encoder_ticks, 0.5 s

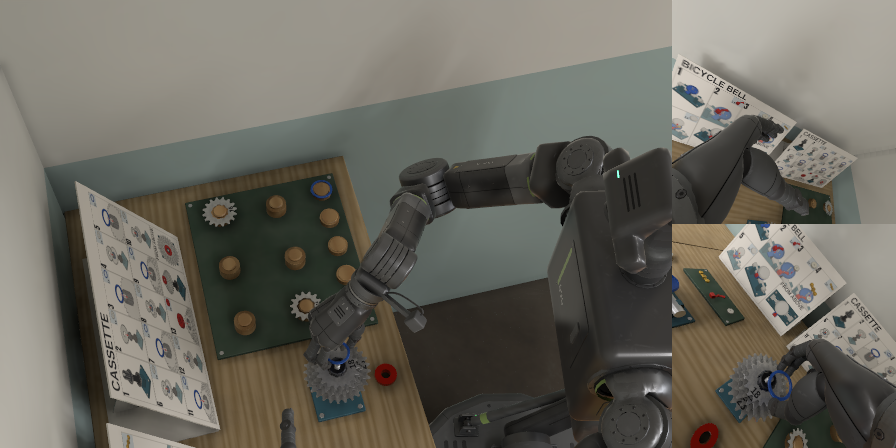R joints 49 21 -50 116 37 -92 31, 434 -31 154, 2 -1 -100, 83 56 1, 40, tips 15 18 124, 24 73 125, 6 73 125, -10 41 63, -21 40 57. L joints 54 36 -5 103 60 -90 95, 554 218 414, 34 -88 -34, -80 -46 39, 96, tips 15 12 123, 21 -106 124, 4 -106 125, -13 -107 122, -28 -104 102. Torso joints 367. Base. Camera 468 662 1703, -2 -52 -85, -100 2 1
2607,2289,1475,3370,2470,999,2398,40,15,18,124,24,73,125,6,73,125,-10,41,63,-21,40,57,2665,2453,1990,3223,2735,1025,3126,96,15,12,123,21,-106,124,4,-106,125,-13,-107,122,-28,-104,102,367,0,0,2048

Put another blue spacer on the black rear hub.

2589,2270,1451,3346,2435,1027,2399,26,15,21,123,24,72,125,6,71,125,-10,41,63,-21,40,56,2665,2453,1989,3222,2735,1026,3126,96,15,12,123,21,-106,124,4,-106,125,-13,-107,122,-28,-104,102,367,0,0,2048
